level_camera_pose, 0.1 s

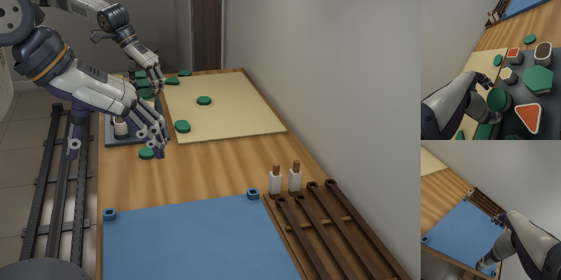R -136 309 500, 0 100 0, 98 0 22, 96, tips 15 -12 123, 21 106 124, 4 106 125, -13 107 122, -28 104 102. L -198 509 1163, 1 100 1, -88 0 48, 63, tips 15 -8 124, 23 -86 125, 6 -86 125, -10 -40 65, -22 -39 58. Base. Camera 582, 0 51 86, 100 1 0
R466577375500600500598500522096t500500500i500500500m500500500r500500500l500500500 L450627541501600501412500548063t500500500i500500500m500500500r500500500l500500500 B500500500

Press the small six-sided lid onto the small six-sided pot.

L460625542501600501412500548055t500493500i500504500m500504500l500500501
